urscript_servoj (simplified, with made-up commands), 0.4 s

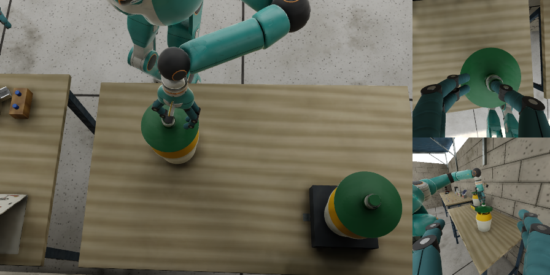R joints 21 51 19 131 122 -62 56, 344 -158 384, 20 98 -7, 98 -19 2, 126, tips 0 -75 146, 12 74 147, -12 74 147. L joints 93 91 -67 111 -81 85 -36, 453 337 277, 18 0 -98, 19 -98 4, 37, tips 0 26 143, 12 -28 146, -12 -28 147. Torso joints 470. Base. Camera 769 611 1318, -27 -17 -95, -41 91 -4
right: servoj([0.3718, 0.8918, 0.3359, 2.2879, 2.1347, -1.0853, 0.9831])
right: rq_move(0)
right: set_thumb([0.000, -0.075, 0.146])
right: set_index([0.012, 0.074, 0.147])
right: set_middle([-0.012, 0.074, 0.147])
left: servoj([1.6173, 1.5850, -1.1741, 1.9433, -1.4194, 1.4909, -0.6230])
left: rq_move(180)
left: set_thumb([0.000, 0.026, 0.143])
left: set_index([0.012, -0.028, 0.146])
left: set_middle([-0.012, -0.028, 0.147])
set_torso([0.470])
set_base([0.000, 0.000, 0.0000])

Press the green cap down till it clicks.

right: servoj([0.3834, 0.8987, 0.3395, 2.2908, 2.1360, -1.0812, 0.9908])
left: servoj([1.6257, 1.5728, -1.1805, 1.9445, -1.4369, 1.5255, -0.6125])
left: rq_move(166)
left: set_thumb([0.000, 0.034, 0.148])
set_torso([0.468])
